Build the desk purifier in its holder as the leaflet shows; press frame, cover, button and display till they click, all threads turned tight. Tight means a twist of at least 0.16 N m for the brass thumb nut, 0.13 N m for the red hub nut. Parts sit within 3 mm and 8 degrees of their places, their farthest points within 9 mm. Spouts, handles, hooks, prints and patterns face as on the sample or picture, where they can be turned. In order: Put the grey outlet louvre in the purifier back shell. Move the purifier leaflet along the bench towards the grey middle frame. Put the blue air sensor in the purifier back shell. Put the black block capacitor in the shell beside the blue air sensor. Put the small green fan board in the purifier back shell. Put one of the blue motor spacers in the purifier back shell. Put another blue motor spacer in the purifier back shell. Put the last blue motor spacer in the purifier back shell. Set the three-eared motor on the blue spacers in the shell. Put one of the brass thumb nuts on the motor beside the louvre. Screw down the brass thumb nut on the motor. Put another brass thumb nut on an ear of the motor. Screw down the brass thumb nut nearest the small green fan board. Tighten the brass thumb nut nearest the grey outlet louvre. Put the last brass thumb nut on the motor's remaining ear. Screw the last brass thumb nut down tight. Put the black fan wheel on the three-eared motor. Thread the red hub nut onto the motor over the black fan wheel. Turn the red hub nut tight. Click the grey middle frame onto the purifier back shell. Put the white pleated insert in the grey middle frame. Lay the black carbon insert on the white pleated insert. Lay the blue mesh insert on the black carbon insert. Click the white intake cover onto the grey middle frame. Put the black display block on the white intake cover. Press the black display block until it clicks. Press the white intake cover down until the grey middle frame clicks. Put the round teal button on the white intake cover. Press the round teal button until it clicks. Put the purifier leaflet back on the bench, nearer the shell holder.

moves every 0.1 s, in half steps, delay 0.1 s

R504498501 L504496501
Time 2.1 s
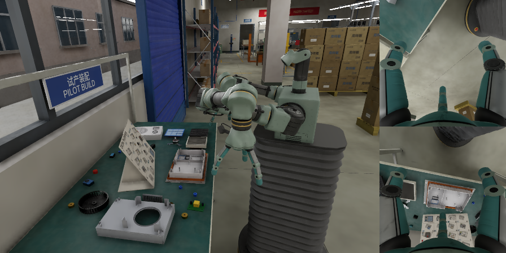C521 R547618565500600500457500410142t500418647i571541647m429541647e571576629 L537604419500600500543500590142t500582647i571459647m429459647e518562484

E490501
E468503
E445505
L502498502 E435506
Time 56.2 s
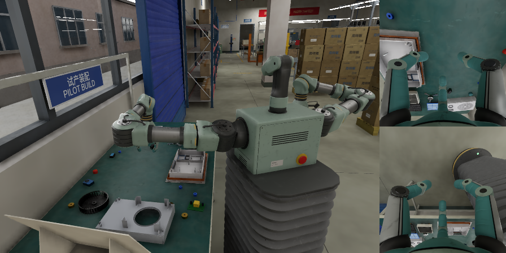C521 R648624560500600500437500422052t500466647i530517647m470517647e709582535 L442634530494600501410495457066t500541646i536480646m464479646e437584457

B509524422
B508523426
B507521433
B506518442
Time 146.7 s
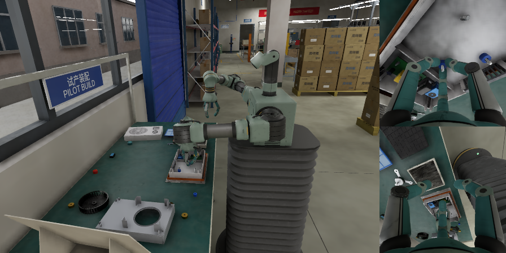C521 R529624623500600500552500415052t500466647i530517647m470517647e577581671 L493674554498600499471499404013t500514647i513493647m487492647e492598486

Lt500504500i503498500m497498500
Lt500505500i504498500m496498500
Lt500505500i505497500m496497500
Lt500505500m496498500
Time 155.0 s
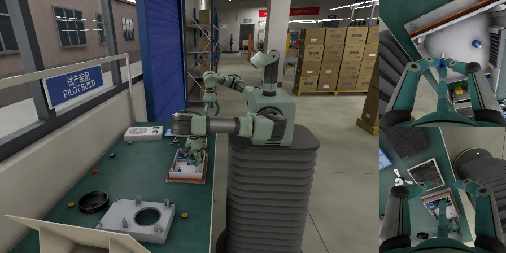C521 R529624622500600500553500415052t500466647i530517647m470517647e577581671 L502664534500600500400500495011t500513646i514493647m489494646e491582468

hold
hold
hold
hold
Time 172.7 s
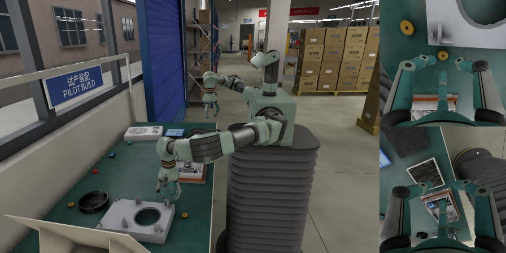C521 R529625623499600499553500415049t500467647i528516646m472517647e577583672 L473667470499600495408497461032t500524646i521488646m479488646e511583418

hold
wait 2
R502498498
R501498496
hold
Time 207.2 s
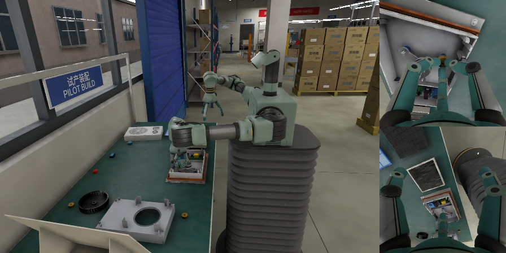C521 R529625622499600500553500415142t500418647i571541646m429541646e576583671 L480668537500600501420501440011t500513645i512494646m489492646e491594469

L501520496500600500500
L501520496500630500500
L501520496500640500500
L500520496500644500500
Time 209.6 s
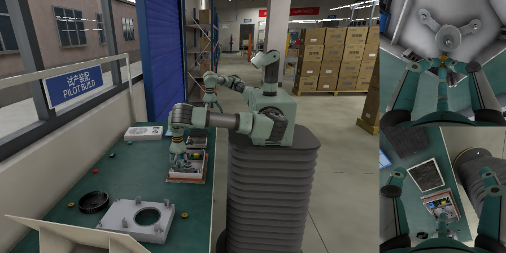C521 R529625623499600500553500415142t500418647i571541646m429541646e577583671 L480668537500600500588500453011t500513646i512494646m489493646e492575476

hold
L505518495500518498500
hold
hold
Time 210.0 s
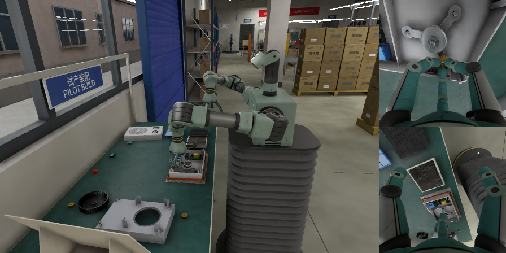C521 R529625622499600500553500415142t500418647i571541646m429541646e577583671 L480668537500600500557501418011t500513646i512494646m489493646e492574477

hold
L505508495
L505500495500494498500t500484492i480511487m520512487
L505498495500456498500t500490495i486508491m514509491
L505498495500412498500t500501499i498501498m502502498
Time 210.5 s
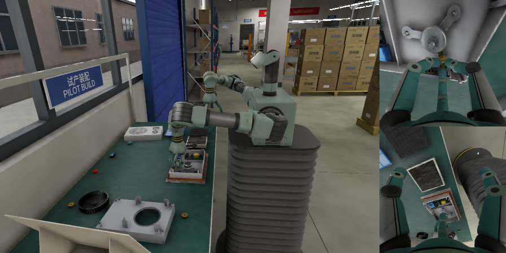C521 R529625623499600500553500415142t500418647i571541646m429541646e577583671 L480668537500600500556500417011t500513646i512494646m489493646e492574477

L505498495500376500500t500509500i507496500m493497500
L506498497500360500500t500510501i508494501m491496501
L504498498500354500500i509494501m490496501
L502498498500352498500t500503501i504497501m495498501
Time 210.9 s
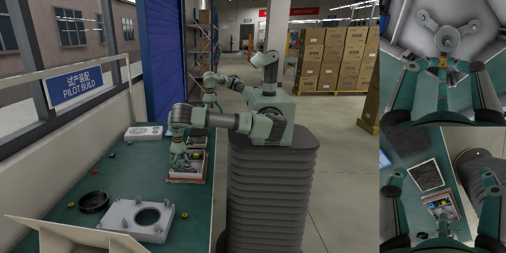C521 R529625623499600500553500415142t500418647i571541646m429541646e577583672 L480668537500600500592500461022t500520646i516491646m484491646e492575475

L502498498500352498500m499499500
L502498498500352498500
L502498500500354500500
L504498500498354500500
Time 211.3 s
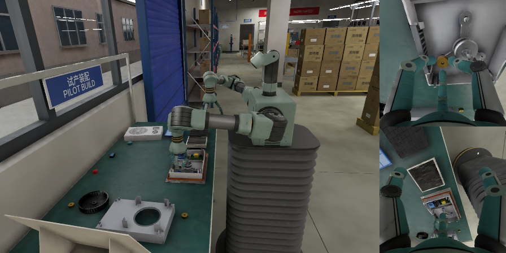C521 R529625622499600500553500415142t500418647i571541646m429541646e577583672 L480668537501600500591499542029t500521646i521488647m480488646e492577474

L504498500498354500500
L502498498498354500500
L501498496500352500500
L500498496500360500500
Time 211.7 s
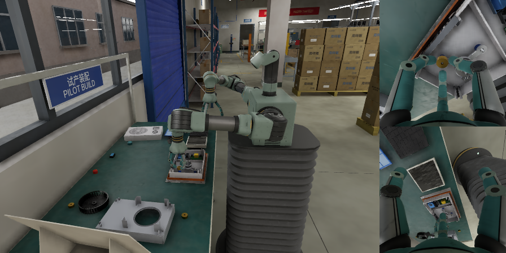C521 R529625623499600500553500415142t500418647i571541646m429541646e577583672 L480668537501600500532500595030t500523647i520488647m480488646e491580473

L503500496500398500500
L504504498500444500500
L504508498
L504514498
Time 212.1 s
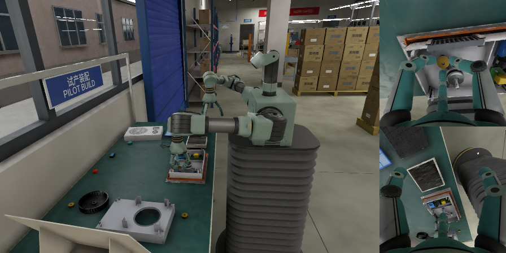C521 R529625622499600500553500415142t500418647i571541646m429541646e577583672 L480668537501600500469500595030t500523647i520488647m480488646e491583472

L502514498
L502514498
hold
hold
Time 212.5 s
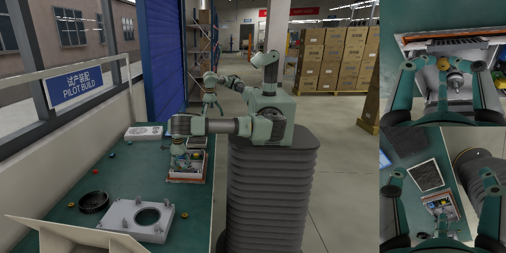C521 R529625623499600500553500415142t500418647i571541646m429541646e577583672 L480671537501600500467500594030t500523647i520488647m480488646e491585472

hold
Lt500496500i496502500m503502500
Lt500495500i495503500m504503500
Lt500495500i495503500
L502498498t500501500i495503500m504503500
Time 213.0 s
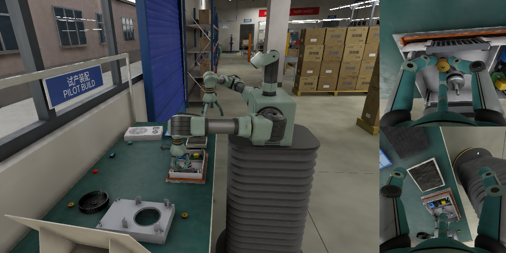C521 R529625623499600500553500415142t500418647i571541646m429541646e577583671 L480671537501600500467500594025t500521647i518490647m482489647e491585472

Lt500501499i499500499m504503500
Lm505503500
Lt500492497i492505496m506503497
Lt500482493i480512489m517509489
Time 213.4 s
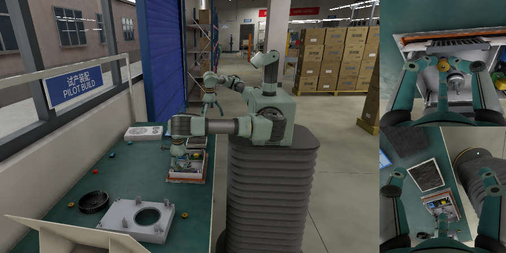C521 R529625622499600500553500415142t500418647i571541646m429541646e577583672 L480671536501600500467500594023t500522647i517490647m485491647e491585472

Lt500478490i474515484m522513484
Lt500480491m522513485
hold
Li476513485
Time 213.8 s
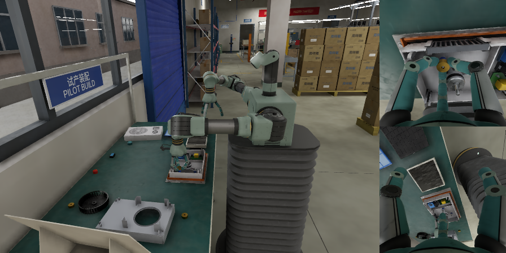C521 R529625623499600500553500415142t500418647i571541646m429541646e577583672 L480672537501600500467500594019t500518646i515492646m486491646e491585472

hold
hold
L504498498500520500500
L504498498500542500500
L504496498500560500500
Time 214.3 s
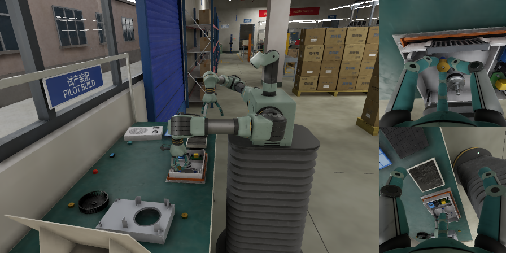C521 R529625623499600500553500415142t500418647i571541646m429541646e577583672 L480672537501600500467500595019t500518646i515492646m486491646e491585472

L504496498500566500500t500479489i473514483m525515482
L504498498500568500500t500476487i471517480m528516479
L502498498500566500500t500474485i471522477m532515476
L502498498500500500500i475524477m534512476
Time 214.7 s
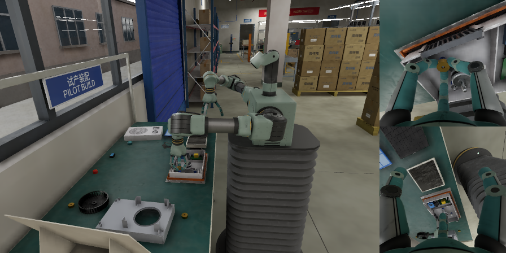C521 R529625623499600500553500415142t500418647i571541646m429541646e577583672 L480672537500600500502500600018t500518646i510487646m483496646e491583473

Li479527478m536509475
Li481528479m538507475
hold
Li478527477m537508475
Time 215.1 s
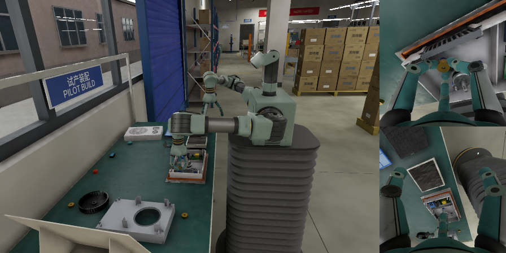C521 R529625623499600500553500415142t500418647i571541646m429541646e577583671 L480672537499600500503500600018t500518646i510488646m483497646e491583473

Lt499476486i476525477m535510476
Lt500488494i487511491m517506491
Lt500501500i499500500m500501500
Lt500502500i501499500m499499500
Lt500499500i500501500m501500500
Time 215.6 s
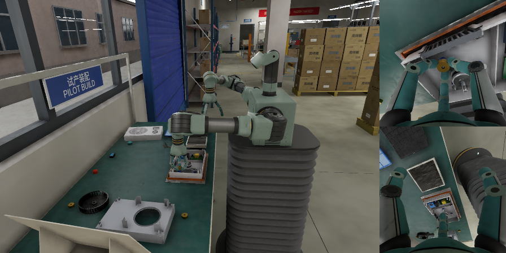C521 R529625623499600500553500415142t500418647i571541646m429541646e577583671 L480671537500600500502500600020t500519646i511487647m482496646e491583473

L502498498500480500500t500500499i501500499m500499499
L502498498500448500500t500502499i503499499m498498499
L502498498500438500500t500507499i510498499m495494499
L502498498502454500500t500508500i511498500m496493500
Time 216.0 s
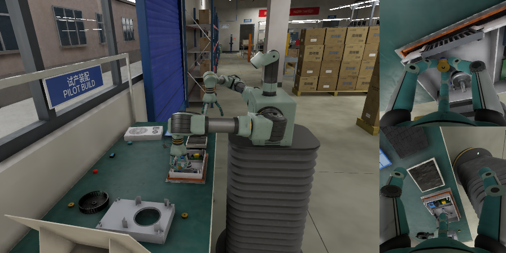C521 R529625623499600500553500415142t500418647i571541646m429541646e577583671 L480671537500600500493500600024t500521646i513487647m480494646e491584473

L502498498502478500500t500503501i508500501m498495501
Li503501501m500497501
Li501501500
Lt500499500
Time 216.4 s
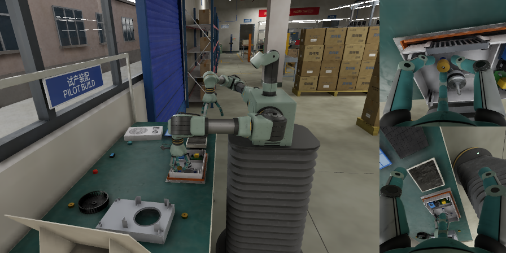C521 R529625623499600500553500415142t500418647i571541646m429541646e577583672 L480672536500600500473500596036t500527647i522486647m477488647e491585472

L502492498i500501500
L502474498i501501500
L503456494500498500500t500502500i503499500m498498500
L504444481500488500500
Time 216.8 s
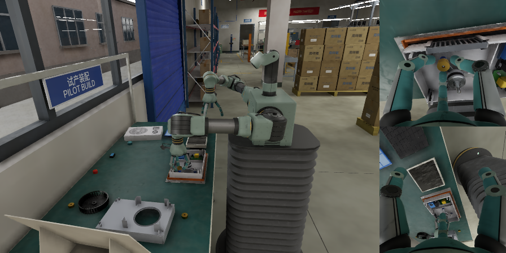C521 R529625623499600500553500415142t500418647i571541646m429541646e577583671 L480670536500600500473500596036t500526647i522487647m477487647e491584472

L507444461500474500500t500502500m498499500
L509458430500450500500
L512472402500430500500
L514486383500416498500
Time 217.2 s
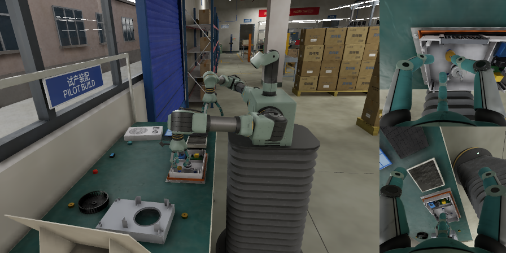C521 R529625623499600499553500415142t500418647i571541646m429541646e577583671 L481662530500600500457500590040t500528647i525486646m475486647e492578466

L513492377500412498500
L515496377500410498500
L515496377500410500500
L515498377498408500500
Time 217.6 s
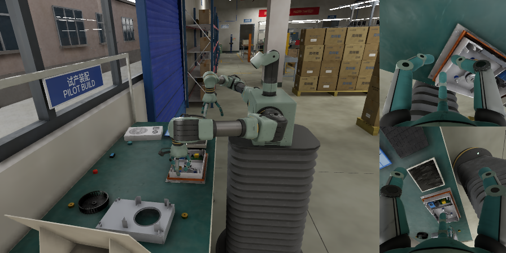C521 R529625622499600500553500415142t500418647i571541646m429541646e577583671 L482661510500600500419500559040t500528647i525486646m475486647e496579447

L515498377498408500500
L515500377498408498500
L515498377500410500500
L515498377500410500500
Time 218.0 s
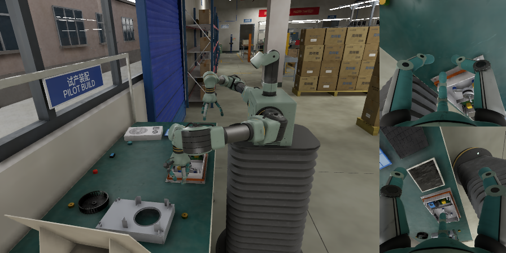C521 R529625623499600499553500415142t500418647i571541646m429541646e577583672 L485661490500600500401500511040t500528647i525486646m475486647e504581428

L515498377500410500500
L515500377500410498500
L515500377500410498500e581510419
L515498379500410500500
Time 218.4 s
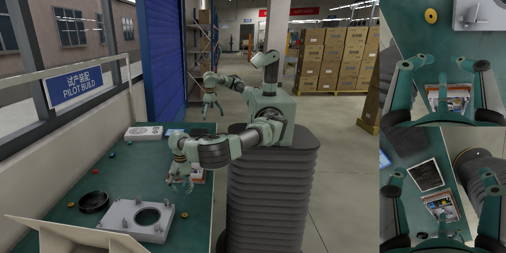C521 R529625622499600500553500415142t500418647i571541646m429541646e577583672 L487661470500600501408501461040t500528647i525486646m475486647e516583411

L514500387498416500500
L511510412498434500500
L507524441498456500500
L504534471
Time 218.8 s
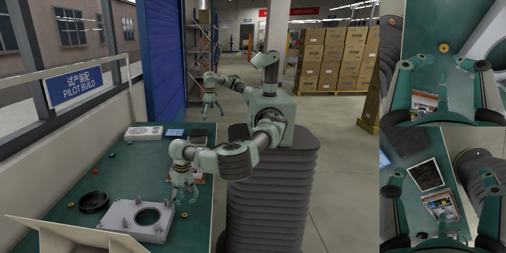C521 R529625622499600500553500415142t500418647i571541646m429541646e577583671 L489662453500600501434501425040t500528647i525486646m475486647e530585400

L502534488500490500500
L502524498
hold
hold
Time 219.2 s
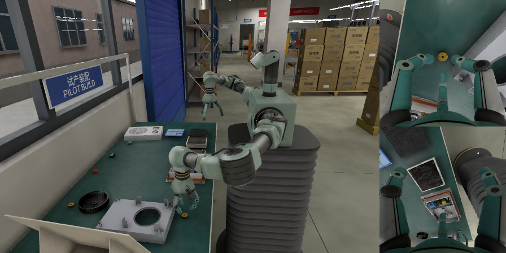C521 R529625622500600500553500415142t500418647i571541646m429541646e577583671 L489667451500600501440501420040t500528647i525486646m475486647e532588398

hold
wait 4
L502498502
hold
hold
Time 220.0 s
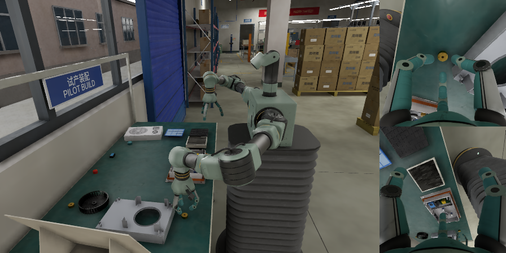C521 R529625622499600500553500415142t500418647i571541646m429541646e577583671 L489667451500600501440501420040t500528647i525486646m475486647e532588398

hold
L502500500
L502516498
L503534496
L503548496
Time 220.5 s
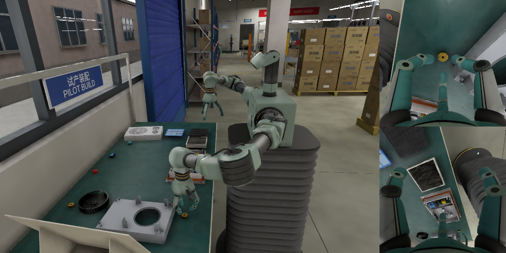C521 R529625622499600500553500415142t500418647i571541646m429541646e577583671 L489669451500600500440501420040t500528647i525486646m475486647e532589399

L504550498
L502536500
hold
hold
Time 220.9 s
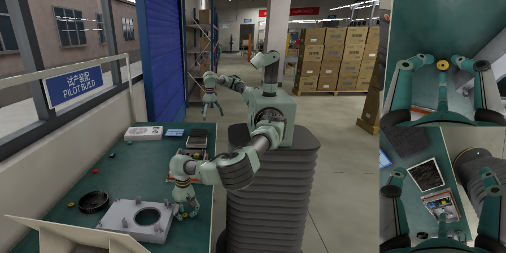C521 R529625622499600500553500415142t500418647i571541646m429541646e577583671 L489676450501600500440501420040t500528647i525486646m475486647e531592399

Lt500495500i497502500m504502500
L502498500t500494500i496502500m505502500
Li496502500m505502500
Lt500494500i496502500m505503500
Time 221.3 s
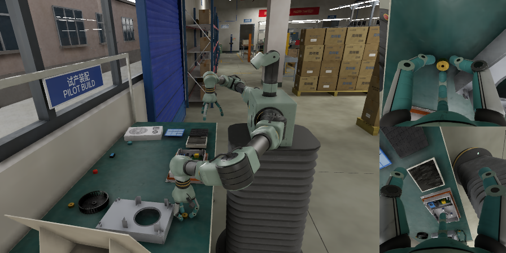C521 R529625622499600500553500415142t500418647i571541646m429541646e577583671 L489677451500600501440501420033t500523647i522488646m479488647e531592399

Lt500495500i496502500m505503500
Lt500495500i496502500m505503500
Lt500494500i496502500m505503500
Lt500499499i496502500m500501499
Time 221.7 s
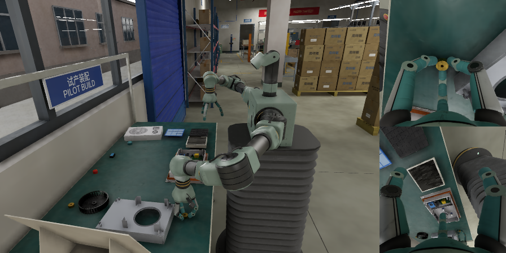C521 R529625622499600500553500415142t500418647i571541646m429541646e577583671 L489677451500600500440501420023t500518647i518490647m483490647e531593399

Lt500498499i499501500m503502499
Lt500494497i494504497m508505496
Lt500489495i490506494m514508493
Lt500487494i487507492m516509491
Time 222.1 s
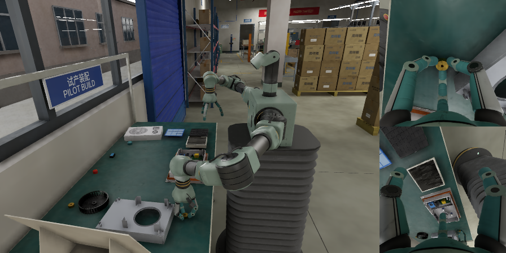C521 R529625622499600500553500415142t500418647i571541646m429541646e577583671 L489677451500600501440501420021t500518647i517491647m484490647e531593399

Li487507493m515509492
hold
Lt500489495
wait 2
L502480504
